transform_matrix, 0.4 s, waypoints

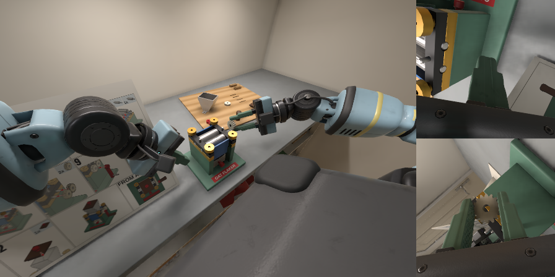R 409 -369 98, 64 69 -34, -50 5 -86, 28. L 403 -158 88, -6 -56 -83, 6 82 -56, 0. Base. Head -42 44. Camera 191 -55 386, 54 -48 -69, -67 -75 0
right matrix: 0.581 -0.500 0.642 0.409 -0.723 0.045 0.690 -0.369 -0.374 -0.865 -0.335 0.098; gripper: 0.028
left matrix: -0.996 0.064 -0.065 0.403 0.089 0.823 -0.561 -0.158 0.018 -0.565 -0.825 0.088; gripper: 0.000
base: 0.000 0.000 0.000
head: -0.730 0.767

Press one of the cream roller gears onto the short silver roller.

right matrix: 0.582 -0.499 0.642 0.409 -0.723 0.045 0.690 -0.368 -0.373 -0.865 -0.335 0.098; gripper: 0.000
left matrix: -0.996 0.065 -0.063 0.406 0.089 0.816 -0.571 -0.168 0.014 -0.575 -0.818 0.083
